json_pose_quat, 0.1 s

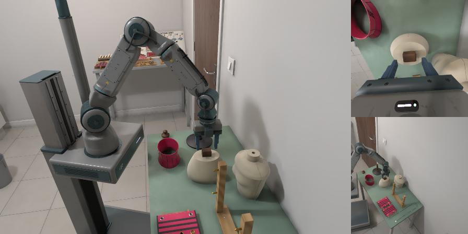R 519 66 969, 0 1 -100, 96 28 0, 66. Base. Camera 594 -722 1569, -22 84 -50, 97 23 -5
{"arm": {"position": [0.519, 0.066, 0.969], "rotation": [0.002, -0.600, -0.800, -0.004], "gripper": 0.066}, "base": [0.000, 0.000, 0.000]}

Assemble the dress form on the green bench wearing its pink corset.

{"arm": {"position": [0.518, 0.072, 0.969], "rotation": [0.001, -0.603, -0.798, -0.003]}}
